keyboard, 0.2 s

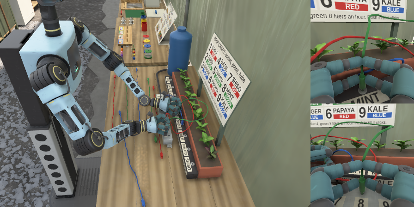R 112 838 864, 98 0 19, 19 0 -98, 0, tips 19 -6 108, 19 7 109, -19 11 108, -19 -12 108. L 185 837 992, 98 1 -21, -21 2 -98, 0, tips 19 6 109, 19 -7 109, -19 -11 108, -19 12 108. Base. Camera 926, 2 63 77, 100 -3 0

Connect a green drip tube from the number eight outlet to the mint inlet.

R> f1 L> a1 f2
